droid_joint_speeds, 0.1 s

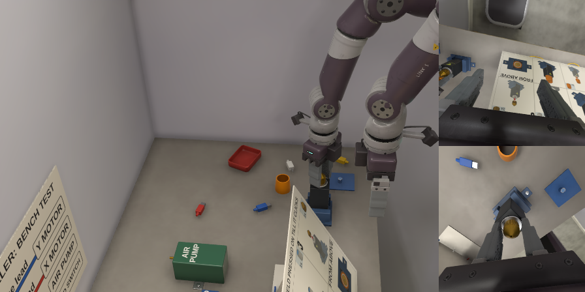R joints -9 45 24 94 1 16 -138, 440 -131 130, 0 0 -100, -57 -82 0, 35. L joints -18 9 22 122 0 27 18, 336 99 298, 0 0 -100, 0 100 0, 94. Torso joints 908. Base. Camera 459 957 1088, 16 -77 -62, -99 -15 -7

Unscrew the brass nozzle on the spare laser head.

[0.03, -0.01, 0.02, 0.00, 0.00, -0.01, 2.10, 0.63, 0.00, 0.00, 0.00, 0.00, 0.00, 0.00, 0.00, 0.00, 0.000, 0.000, 0.000, 0.00]
